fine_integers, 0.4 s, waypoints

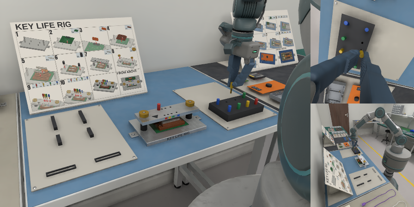R 627 -162 87, 0 0 -100, 93 36 0, 8. Base. Camera -105 198 396, 88 -11 -45, -12 -99 2
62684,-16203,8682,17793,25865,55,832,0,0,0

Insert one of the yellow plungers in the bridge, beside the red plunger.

57847,-2511,11419,17770,25830,320,578,4,-7,-1
